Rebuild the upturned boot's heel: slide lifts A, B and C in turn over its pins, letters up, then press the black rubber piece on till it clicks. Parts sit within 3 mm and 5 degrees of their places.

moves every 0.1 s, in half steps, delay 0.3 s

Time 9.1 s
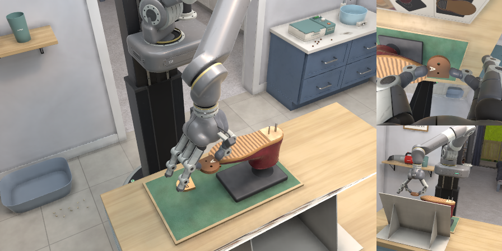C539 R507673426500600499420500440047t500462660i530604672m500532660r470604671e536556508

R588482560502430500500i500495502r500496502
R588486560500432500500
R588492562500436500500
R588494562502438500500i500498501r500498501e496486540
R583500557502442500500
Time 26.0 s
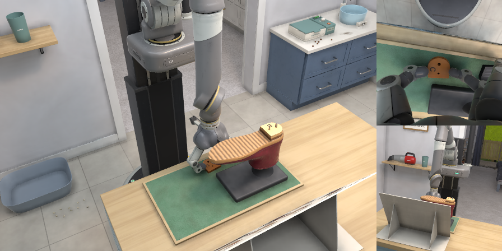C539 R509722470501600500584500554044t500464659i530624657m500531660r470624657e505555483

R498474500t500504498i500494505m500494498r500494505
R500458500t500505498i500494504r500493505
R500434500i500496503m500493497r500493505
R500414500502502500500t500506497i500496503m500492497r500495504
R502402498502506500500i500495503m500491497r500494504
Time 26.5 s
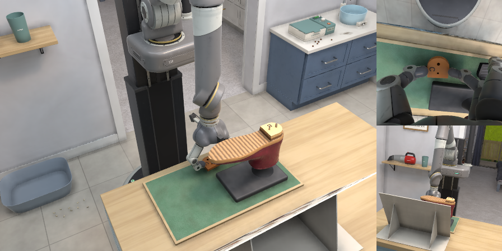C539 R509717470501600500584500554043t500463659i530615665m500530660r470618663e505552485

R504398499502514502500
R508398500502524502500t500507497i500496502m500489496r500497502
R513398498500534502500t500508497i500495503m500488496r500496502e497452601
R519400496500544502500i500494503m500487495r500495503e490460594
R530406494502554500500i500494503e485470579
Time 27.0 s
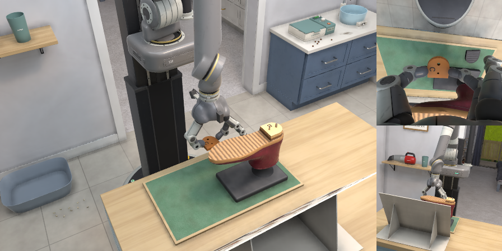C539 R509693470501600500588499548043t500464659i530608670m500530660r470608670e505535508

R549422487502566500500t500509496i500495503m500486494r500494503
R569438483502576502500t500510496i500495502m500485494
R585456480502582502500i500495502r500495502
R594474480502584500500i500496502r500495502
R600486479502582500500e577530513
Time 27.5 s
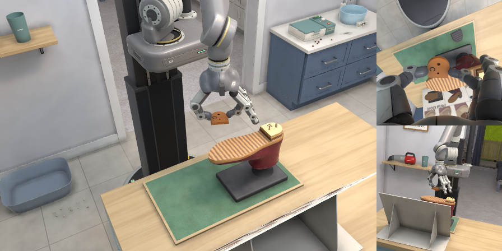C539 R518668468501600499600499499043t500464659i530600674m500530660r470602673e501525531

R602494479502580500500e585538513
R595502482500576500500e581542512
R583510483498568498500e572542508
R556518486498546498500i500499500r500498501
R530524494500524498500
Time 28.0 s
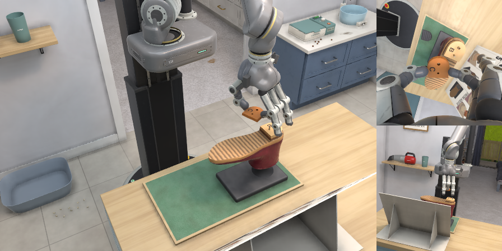C539 R545662462499600501569501428043t500464659i530596676m500530660r470596675e518531536

R511518496500510498500
hold
hold
hold
R500508500498498498500
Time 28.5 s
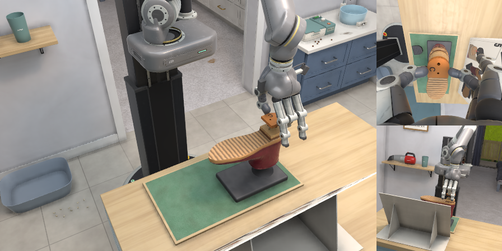C539 R555667460500600501544501410043t500464659i530595676m500530660r470595676e532540536

R502516500
R500514500498500500500
R500510500
R500508500
R498510500
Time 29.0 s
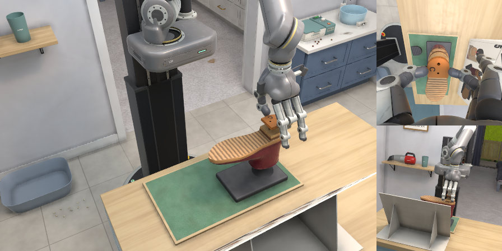C539 R556669460501600499545499411043t500464659i530595676m500530660r470595676e532540536

R500510500
R500510500
R500512500
R500516500
hold
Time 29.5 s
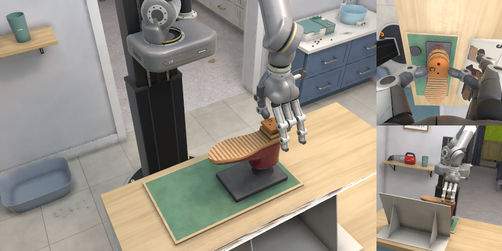C539 R556672460501600499545499411043t500464659i530595676m500530660r470595676e533541535

hold
hold
R500498500t500508497m500489496
R500494500t500503499m500496499
R500488500t500499501m500501500
R500480500t500498503m500502500
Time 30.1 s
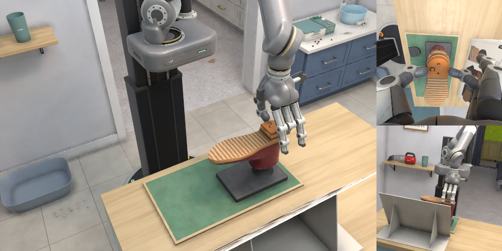C539 R556674460501600499545499410043t500464659i530595676m500530660r470594676e534542534

R498464500t500496506m500504500
R498452502500498500500t500493511i500511495m500512511r500511494
R492450511500492500500t500492512i500520489m500510512r500520489
R486456522502484500500t500495507i500520488m500509511r500520488
R472478541502468502500i500516489m500503504r500515490e457470522
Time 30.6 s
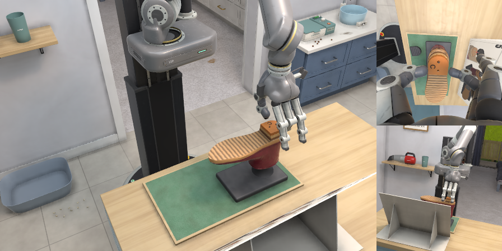C539 R556668460501600499545499411049t500461663i530595676m500533661r470595676e530538536

R458502559500452502500t500498500i500512491r500512491e449468523
R449524572500436502500t500500499i500508493e442466515
R449540576502424502500t500502498i500505496r500506495e448472504
R455562565502418502500t500503498e474488489
R466582550500416502500t500501499
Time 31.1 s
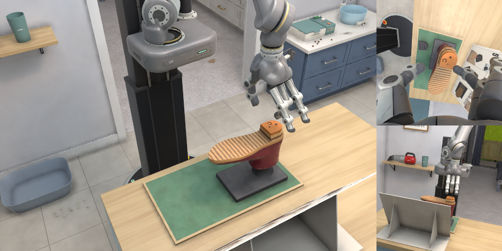C539 R548662471501600499570498428067t500453673i530621660m500544674r470620661e516529542

R479596533500414502500r500501499
R488602518500412500500
R493606507502414500500
R495608503500422500500
R500604500500442498500
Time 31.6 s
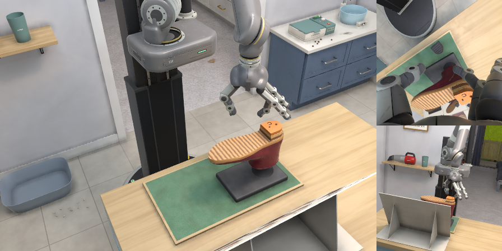C539 R539683485500600500600500501066t500455671i530625657m500544674r470624657e518532531

R502592500500462498500
R500570500500482498500
R500546500498494498500
R500522500
R500506500500500498500
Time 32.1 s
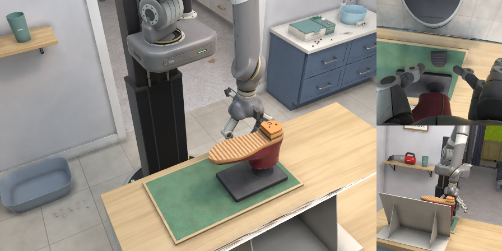C539 R538709486499600500585501553066t500455671i530624657m500544674r470624657e526545511

hold
hold
R500512498t500502497m500496494
R500524498t500505492m500495492
R500524500m500495492
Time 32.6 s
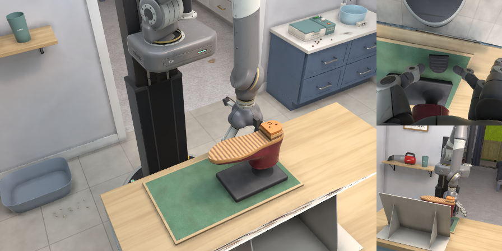C539 R538715486500600500583500556066t500455671i530624657m500544674r470624657e527550505

R500518500t500504494m500496493
R498514500t500502496m500495494
R500510500t500501497m500495496
R500508500t500501497m500496498
R500506500t500502497m500496499
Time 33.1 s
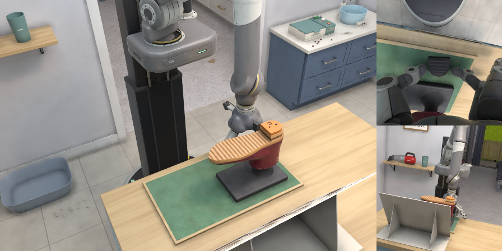C539 R538720485500600500583500556054t500460664i530624657m500537664r470624657e528553501

Rt500503498m500495500
Rt500503499m500499500
Rt500503500m500501500
Rt500501501m500496499r500499501
Rt500501501i500498502m500494498r500496504
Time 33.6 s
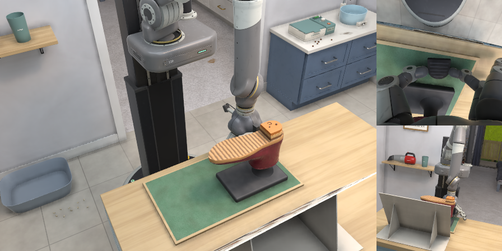C539 R538722485500600500583500556044t500464658i530624657m500531660r470624657e528555500

Ri500496503r500495505
R500496502t500502499i500496504r500493506
R497488504i500497503r500496503
R494470511t500503498i500495504m500495498
R490452522500504500500t500504498i500496503m500494498r500497502
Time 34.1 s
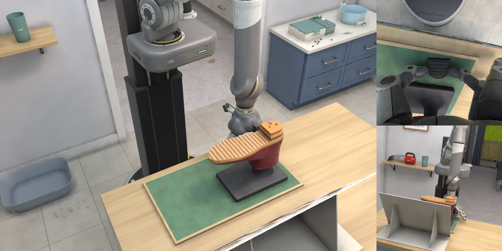C539 R538721485500600500583500556042t500464659i530622659m500529660r470622659e528555500

R484438531500524500500r500494504
R481432535500548500500t500505498i500501499m500493498r500493505e484442574
R483440533500568500500i500502498m500492497r500493505e492450582
R486450532500584500500t500506498i500502498m500491497r500494504
R486458528502590500500t500506497i500502498m500490496r500494503
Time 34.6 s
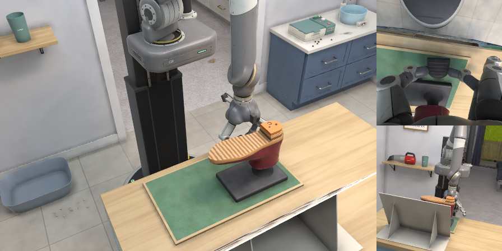C539 R536712490500600500587500549042t500464658i530613667m500529660r470615665e524546508

R489462524502592500500
R490466522502592502500t500507497i500503498m500489496r500495503
R490466522502590502500
R492466519500590500500t500508497i500502498m500487495r500495503
R493466515500590500500t500509496i500501499r500495503e501490569
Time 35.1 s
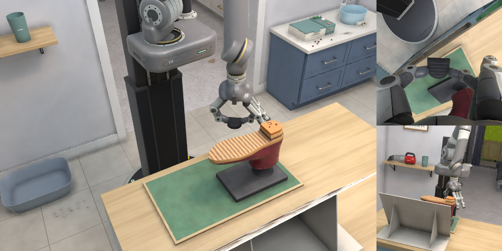C539 R532698498501600500596499473042t500464658i530608670m500529660r470605671e522535528

R497466507502590500500i500499500m500486494r500495502e507496571
R501468504502592502500r500495502e506500564
R502470498502592502500e507504558
R504470491500590502500e514508556
R509470485500590500500e522516555
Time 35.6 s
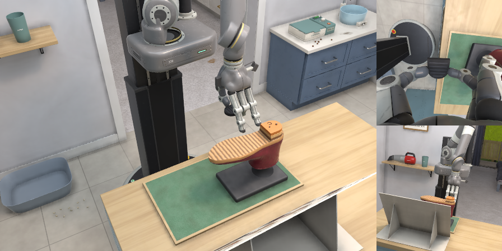C539 R530687503501600500533500405041t500464658i530604673m500529660r470598675e521531551

R514470480500592500500e530524553
R518472473500592500500e540532546
R519474467500590500500e547540540
R525474458500590500500
R530476451502590500500
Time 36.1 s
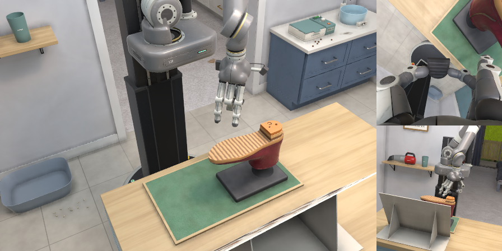C539 R532679500501600500455500411041t500464658i530602674m500529660r470596675e525534563

R533476443502592500500
R535478437500592500500
R537478436500590500500
R537478434500590500500
R537478434500590500500
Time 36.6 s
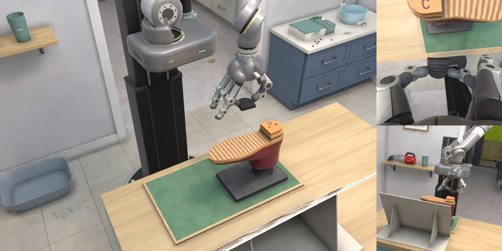C539 R539672488500600500402500478041t500464658i530602674m500529660r470596675e540548570

R537478436498590498500
R536484440498586498500
R531490445500576500500
R522506459500554500500
R513516476498532498500
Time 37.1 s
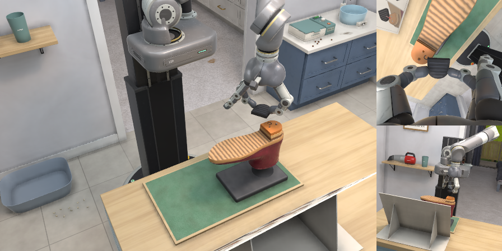C539 R549666470500600500421500561041t500464658i530602674m500529660r470596675e555566564

R504512491498516498500
R500504498
hold
hold
R502506502500498500500t500511495i500506496m500483493
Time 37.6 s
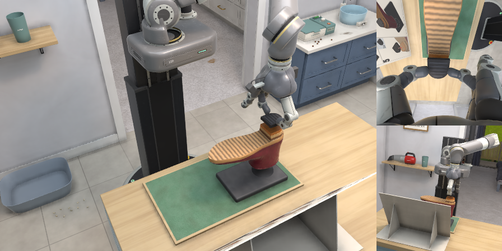C539 R555667461500600500456500590041t500464658i530602674m500529660r470596675e562578557

R504514503502498502500t500515493m500478490
R502516502m500477489
R500512500r500499501
R498508500m500476489
R498508500
